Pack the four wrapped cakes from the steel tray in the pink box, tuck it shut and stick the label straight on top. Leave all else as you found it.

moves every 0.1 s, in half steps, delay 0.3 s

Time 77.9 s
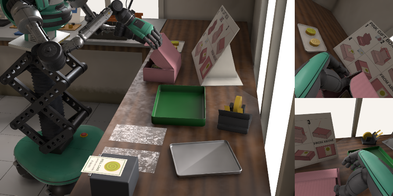C527 R504629638527586543581503442057t515511624i521583626m504583626r487584621l472585609e407624587 L515649692577530444446484417002t515465625i521449626m503447626r488453622l473451609e424648769

R525494539483472523500
R524498544485472522500
R521502548486474524500
R521504552486474524500
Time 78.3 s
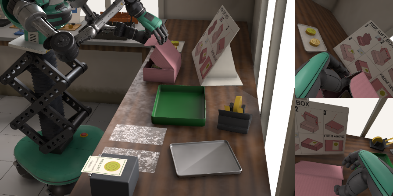C527 R508628645505594535590511458057t515511624i521583626m504583626r487584621l472585609e419617594 L515649692577530444446484417002t515465625i521449626m503447626r488453622l473451609e424648769

R520510558486472524500
R518514558487474523500
R512510539491484514500
R503504514
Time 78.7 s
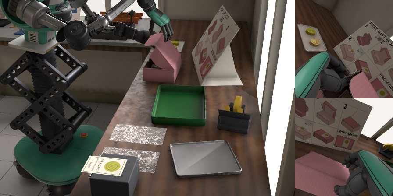C527 R511630657480595523594526477057t515511624i521583626m504583626r487584621l472585609e430609606 L515649692577530444446484417002t515465625i521449625m503447626r488453622l473451609e424648769

R499500498500500500500
hold
hold
R487522500501502497500t500501500r500499500
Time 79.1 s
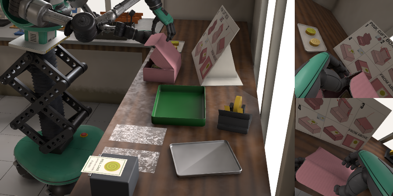C527 R512631660475595519594529480057t515511624i521583626m504583626r487584621l472585609e433606612 L515649692577530444446484418002t515465625i521449625m503447626r488453622l473451609e424648769

R473542501500506496500e479530473
R473548501500506496500e479532475
R484534504500502496500 Lt500497499m500501500
R493520504499500498500 Lt500499500i500501500
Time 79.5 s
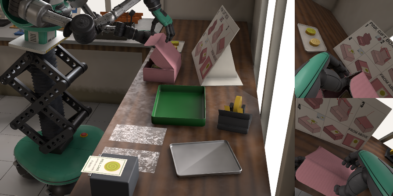C527 R510635660476595520594528479057t515511624i521583626m504583626r487583621l472585609e431609610 L515649692577530444446484418002t515465625i521449625m503447626r488453622l473451609e424648769

R497506504m500499500 L501498502t500501500i500499500m500499500r500499500
Lt501501500i500498500r500498500l500498500
L500498500t501502500i500497500m500498500r500497500l500497500
Lt501503500i500497500m500497500r500497500l500496500
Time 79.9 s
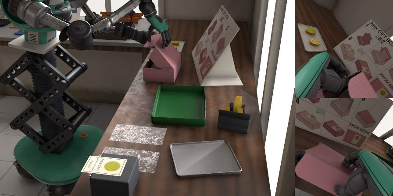C527 R508639660479596519594525477057t515511624i521583626m504584625r487583621l472585609e430612608 L515649692577530444446484418003t514466625i521448626m503447626r488453622l473451609e424648770

Rm500498500 Lt500505500i500493500m500493500r500496499l500494500
Lt500507500i500489500m500489500r499484500l499487500
Lt500504499r500482501l500489500
Rt499500500m500498500 Lt500501499m501495499r500488500l499490500
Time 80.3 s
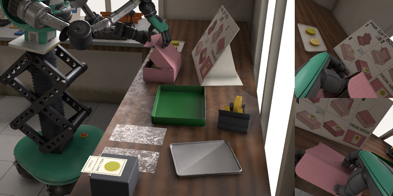C527 R508639661479596519594525477057t515511624i521583626m504584625r487583621l472585609e430612608 L515649692577530444446484418010t515469625i521444625m503443626r488450621l473447609e424648770

Rm500497500 Lr500495500l500494500
Lr500499500
Lr500500501
L498500501
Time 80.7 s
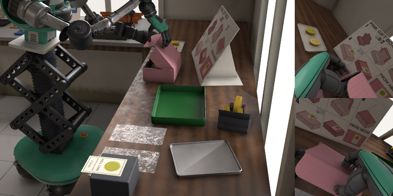C527 R508639661479596519594526477057t515511624i521583626m504583625r487583621l472585609e430612608 L515649692577530444446484418022t515472624i521435625m504434625r488434621l472434609e424648770

L495498503
L483492511
R498502501t500501500m499498500 L473486521
L471480534
R498502501500500500500t500502500i500498500m500499500r500498500l500498500 L477474542t500498500i500503500m500502500r500504500l500503500
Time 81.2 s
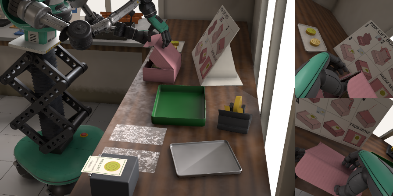C527 R508639661478596519594526477057t515511624i521583626m504583625r487583621l472585609e430612608 L514649692577530443446484418022t515472624i521435625m504434625r488434622l472432609e423647771

R498504501499500494500t501507500i500497500m500498500r500494500l500494500 L493470545505506497500t500496500i500505500m500504500r500506500l500506500e484478550
R497506499498500488500t501508500i500497500 L507470542511516494500i500505500r500506500
R496508500496500484500 L513480527515524490500t500497500i500505500m500504500r500506500l500506500
R496508500496502484500r500499500 L514490513518528488500t500497500i500505500m500504500r500506500l500506500
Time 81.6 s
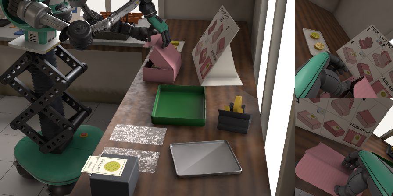C527 R508639661479596519594525478056t515511624i521582626m504582625r487582621l473584609e429613607 L509645699577530443445484418020t515471624i521436625m504435625r488436622l472434609e419644779

R496510500496502480500 L512498505520530487500t500497501i500506500m500504501r500506500l500506500
R494514501495500478500t500506499i500496499m500496499l500497500 L512498505522530486500t500497500i500506499m500504500r500506499l501506500
R494514501494500476500t500506499r500499500l500496500 L512498505522532486500t500496500i500506500m500505500
R494514501493500474500i500496500m500496500l500496500 L512498505523532488500t500494500m500506500
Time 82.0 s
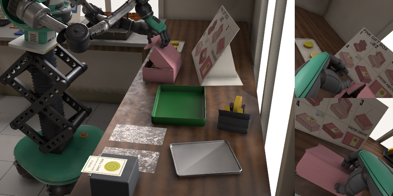C527 R507640661490598517596514477050t515516625i521580626m504581625r487578622l472580609e426616604 L511641704568532435431498427010t515467624i521443626m504440625r488444622l472442610e420636790

R494514501495500473500t500505499m500495500r500498500 L512496505521532489500r500501500e511444537
R494516501495500473500i500497500r500499500l500498500 L512496505520530487500t500495500m500504500e513446532
R494516501494500476500t500505500i500497500m501496500l500498500 L512496505520530487500t500497499i500502499m500501499e510452527
R494518501494500476500t500505500r500499500l500498500 L512498505521530489500t500496499m500501499
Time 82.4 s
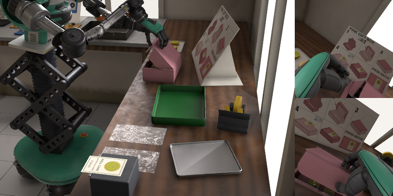C527 R507643661508599512597495477043t515519624i521576625m504578625r487577622l472576609e422620600 L513641704556538426418515445000t515462625i521449626m504447626r488449621l473447610e421625798

R494516501494500476500t500505500i500498500l500498500 L514496504521532489500m500501500
R494518501495500478500i500498500m500498500 L513496502520532487500i499502499
R494518501495500478500t500505500i500497500m500497500r500499500l500498500 L511496503520532487500
R494520501495500478500i500496499 L511496503522530486500
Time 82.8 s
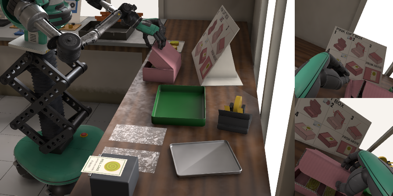C527 R506645661525597508595478477038t516521624i521574625m504575625r487576622l473573609e417623597 L514640705543544422410529467000t515459624i522449626m504449625r488449621l473447609e423617803

R488526502494500472500t500505499m500496499l500498500e474520489 L513496502522530486500
R484536504493500465500r500499500e467526490 L513496502520530487500
R484538504494500467500e468528495 L513496502521532489500
R488532502494500472500e472524499 L512496501521532489500
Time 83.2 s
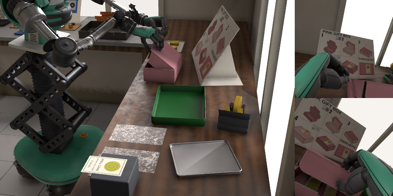C527 R504649661542591504589460479035t515523624i521572625m504574625r487575622l473571609e413627595 L517640705529554421410542496000t514459624i521449626m504449625r488449621l473447609e426611804

R491530500493500474500r500499500 L513494502520530487500
R492528502493500479500t500503500i500498500m500498500 L512496501520530487500
R494518501497502495500t500501500i500499500m500499500 L511496503523530488500
R496504500502502512500t500499500i500501500m500501500r500501500l500501500 L513496502523532488500
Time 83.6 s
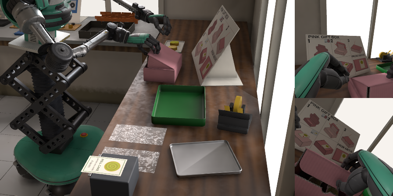C527 R502654662558581501580443481035t515523624i521572625m504574625r487574622l473570609e407632594 L518640705518562424414548519000t514459624i521449626m504449625r488449621l473447609e431604804

R496498502505502522500t500499500i500501500m500501500r500502500l500502500 L513496502523532488500
R496496502504500525500t500499500i500502500m500501500r500503500l500503500 L511496499521532489500
R495496503504500525500t500498500i500502500m500501500r500503500l500503500 L509494500520530487500
R494498501503500526500t500494500i500505500m500504499r500506500l500507500 L509494500520530487500
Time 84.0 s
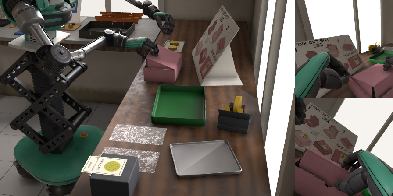C527 R501656662557582500581444480040t515521624i521574625m504576625r487575622l473571609e407633595 L520639706507574433428550547000t514459624i521449626m504449625r488449621l473447609e437599801

R494498501503502526500t500492500i500507500m500505499r500506500l500512500e520486503 L511494499522530486500
R495500503503502523500t500493500i500507500m500504499l500510500 L511496499523532488500
R494516501503502514500i500506500 L511496499523532488500
R492536502501500506500 L510496497520530487500
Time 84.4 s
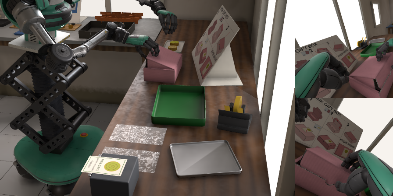C527 R499656663544590501588457479048t515517624i521579625m504582625r487580622l473577609e410630596 L522639706502581442443548566000t514459624i521449626m504449625r488449621l473447609e442599797

R491546500i500499500m500498500 L508496498520530487500
R494540501i500497500m499498501 L508496498521530489500
R497524499m499497501 L506496499514520492500
Ri500498500m499496501
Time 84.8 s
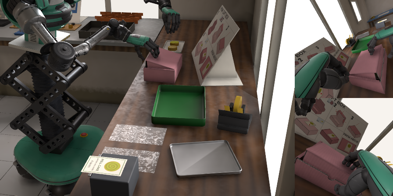C527 R497661663536593502591465478059t515512624i521586625m504586624r487583622l473585609e409632596 L524639706498590457466540585000t514459624i521449626m504449625r488449621l473447609e448598791

R499504498m500495501
hold
Rm500494500
L500500500
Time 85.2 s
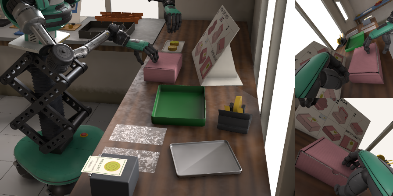C527 R497663663536593502591465478057t515512624i521583625m504586625r487583622l473585609e409632597 L525638707498593463475536590000t514459624i521449626m504449625r488449621l473447609e451597789

hold
Rm500493499
hold
Rm500493499
R500504500
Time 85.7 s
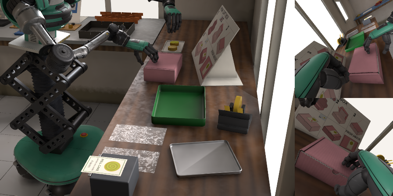C527 R497664663536593502591465478056t515512624i521582625m504584625r487583622l473585609e409633597 L525638707498593463475536590000t514459624i521449626m504449625r488449621l473447609e451597789

Rm500493499
R498484496502500504500t500505500i500495500m500493500r500495500l500494500 L493500517
R496442488503500505500t500511500i500489500m500489500r500489500l500488500e510474485 L478500553500504500500
R494414464502498508500t500512500i500488500m500488500r500488500l500487500 L463498584500508500500
R486424432501496515500t500503500i500499500m500499500r500494500l500496500 L458498595500508500500
R477452403503494519500t501513498i500495499m500497499r500495500l500497500 L457500596500508500500
R474466389502496517500t500501500i500496500m500497500e445456423 L459500593498510501500
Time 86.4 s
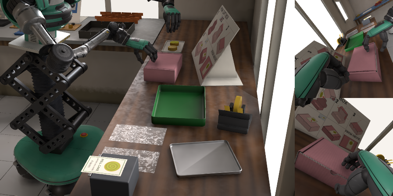C527 R497657662534594503592467478041t515519624i521575625m504575625r487576622l473576609e410628593 L522638713497593463476536590000t514459624i521449626m504449625r488449621l473447609e446596794

R470476386501496511500t499502500i500496500e435454426 L467500577499508503500
R468482390500496509500t500502500i500499500m500499500e426454431 L482500542
R463488390499498507500t501517496i500493498m500497499e419454439 L493500513
R462488388t500499500i500500501m500500501e412448447
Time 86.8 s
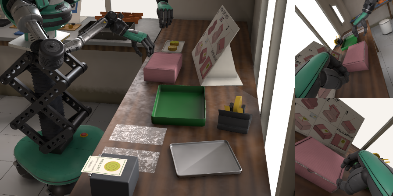C527 R492647642523597505596478481028t516527623i521569625m504570625r487569622l473571609e399620579 L513638732496593462482536591000t514459624i521449626m504449625r488449621l473447609e436594802

R461492389498500501500t500506499i500496500m500497500e406444453
R457494391498498501500t499490503i500503501m500501501
R455498392497498499500
R455496392496500497500
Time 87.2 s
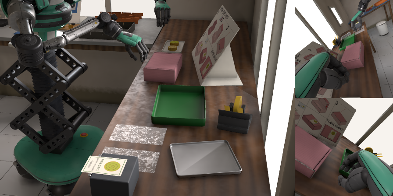C527 R484645620520598505597481482020t516533622i521566625m504568625r487569622l473571609e382609567 L512638736494593463482536592000t514459624i521449626m504449625r488449621l473447609e436593803

R454498393496500497500t500497500
R450498395498500496500
R448500396497500495500
R447500397496502493500
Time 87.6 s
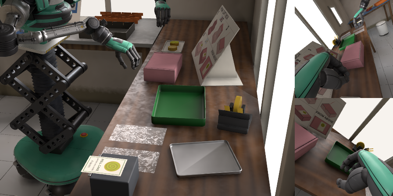C527 R474644595521598503597480484028t515526625i521568625m504568625r487569622l473571609e363595562 L512638736494593463482536592000t514459624i521449626m504449625r488449621l473447609e436594803

R446502395496502493500
R444502396496502493500
R442500397495502491500e452442524
R439502401495502491500
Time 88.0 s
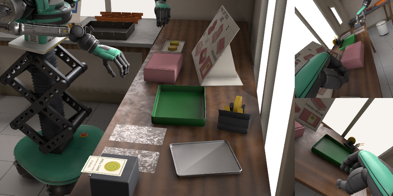C527 R464644574526597500595475484028t515525624i521568625m504568626r487569622l473571609e348579565 L512638736494593463482536592000t514459624i521449626m504449625r488449621l473447609e436594803

R438502402494502489500
R435502401494502489500
R436500403493502488500
R435500405493502488500
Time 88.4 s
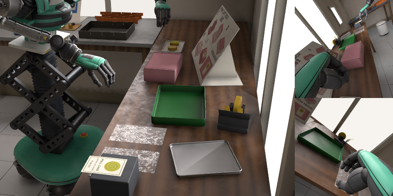C527 R453644555531595497594469483028t515525624i521568625m504568626r487569622l473571609e341566569 L512638736494593463482536592000t514459624i521449626m504449625r488449621l473447609e436594803

R433500406495502487500
R429500407495502487500
R427502408495502487500
R426502410494504485500
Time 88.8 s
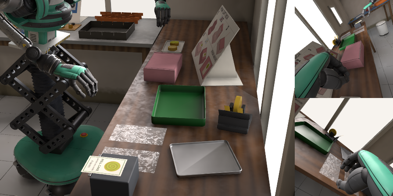C527 R439644533540591492590459484028t515525624i521568625m504568626r487569622l473571609e344555572 L512639736494593463482536592000t514459624i521449626m504449625r488449621l473447609e436594803

R425500411492504486500
R423500412491504484500
R421500413491504484500
R420500416493504483500
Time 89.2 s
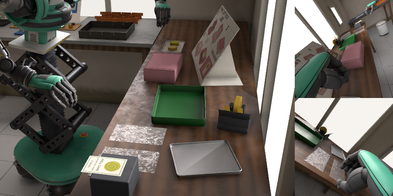C527 R424644514549586488585449484028t515525624i521568625m504568626r487569622l473571609e344559571 L512638736494593463482536592000t514459624i521449626m504449625r488449621l473447609e436594803

R433498431495504487500
R464500463496502493500
hold
hold
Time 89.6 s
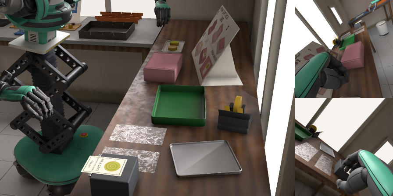C527 R409643497558580483578440485028t515525624i521568625m504568626r487569622l473571609e344567568 L512638735494593463482536592000t514459624i521449626m504449625r488449621l473447609e436594803

hold
B502498500
B508490503
B517478507
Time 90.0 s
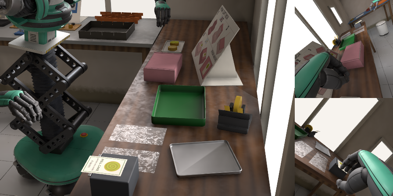C527 R408643496559579482578439485028t515525624i521568625m504568626r487569622l473571609e344569567 L512639736494593463482536592000t514459624i521449626m504449625r488449621l473447609e436594803

L503500494 B525467510
B532458512
B537452514
B539450515
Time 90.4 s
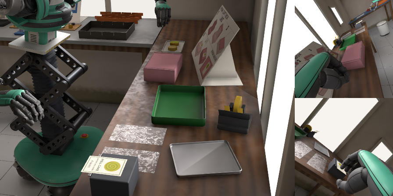C527 R413642491559579482578439487028t515525624i521568625m504568626r487569622l473571609e350568558 L514638732495592462481537591000t514459624i521449626m504449625r488449621l473447609e438594795

B536453514
B532459513
B525467510
B517478506
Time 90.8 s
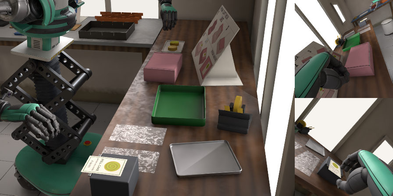C527 R430643469559579485578439489028t515525624i521568625m504568626r487569622l473571609e365568535 L522638714496593463478536591000t514459624i521449626m504449625r488449621l473447609e443594775

hold
hold
hold
hold
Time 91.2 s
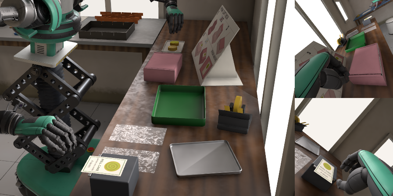C527 R442644456560579487579439491028t515525624i521568625m504568626r487569622l473571609e373568524 L527638703497593463476535590000t514459624i521449626m504449625r488449621l473447609e446594765

hold
hold
hold
hold
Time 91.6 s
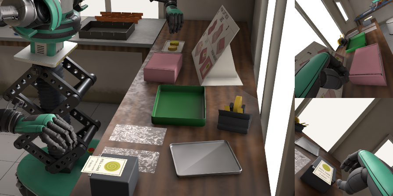C527 R441643458560579486579439491028t515525624i521568625m504568626r487569622l473571609e373568524 L527638704497593462476536590000t514459624i521449626m504449625r488449621l473447609e446594765

hold
hold
R501506502499500498500
R504528512497498486500
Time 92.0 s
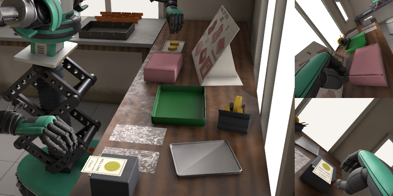C527 R441643457560579486579439491028t515525624i521568625m504568626r487569622l473571609e373568524 L527638704497593462476536590000t514459624i521449626m504449625r488449621l473447609e446594765

R507554521494498472500
R510572527493498463500
R514574526493498463500
R524560519493498470500
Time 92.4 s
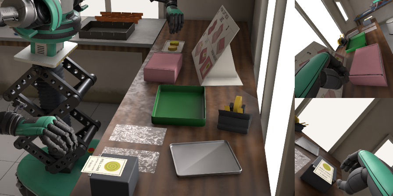C527 R442648459567573485573432493028t515525624i521568625m504569626r487569622l473571609e373574522 L527638704497593462476536590000t514459624i521449626m504449625r488449621l473447609e446594765

R533540510495498478500
R538520500497500486500
R540508494
R527500495499500498500
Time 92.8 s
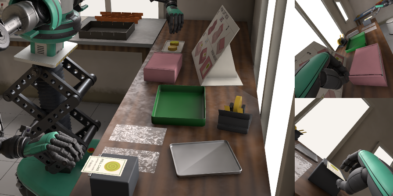C527 R446659463581557484557418497028t515525624i521568625m504569626r487569622l473571609e378592521 L527638704497593462476536590000t514459624i521449626m504449625r488449621l473447609e446594765

hold
hold
Rt500503500i500498500m500497500r500497500l500497500
Rt500505500i500495500m500495500r500495500l500495500
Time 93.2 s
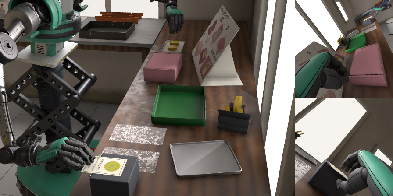C527 R453660462583553484553415498028t515525624i521568625m504569626r487569622l473571609e381596521 L527638704497593462476536590000t514459624i521449626m504449625r488449621l473447609e446594765

Rt500505500m500494500r500495500l500495500
Rt500505500i500495500m500494500r500495500l500495500
Rt500504500i500495500m500494500r500495500l500495500
Rt500504500i500495500m500494500r500495500l500495500
Rt500504500i500495500m500494500r500495500l500495500
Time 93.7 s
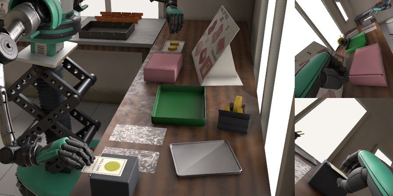C527 R453660462583553483553415498017t515530624i521563625m504562626r487563622l473565609e381596521 L527638704497593462476536590000t514459624i521449626m504449625r488449621l473447609e446594765

Rt500504500i500495500m500494500r500495500l500495500
Rt500504500i500495500m500494500r500494500l500495500
Rt500505500i500495500r500494500l500495500
Rt500505500i500495500m500499499l500495500
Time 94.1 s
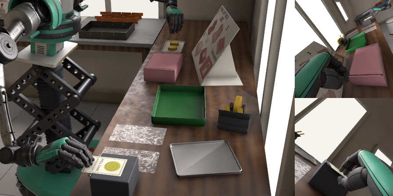C527 R453660462583553483553415498007t515535624i521557625m504556626r487558622l473560609e381596521 L527638704497593462476536590000t514459624i521449626m504449625r488449621l473447609e446594765

Rt500503500i500498500m500497499
Rt500506498i500496498m500496498r500495500l500495500
Rt500507497l500496500
R502498499
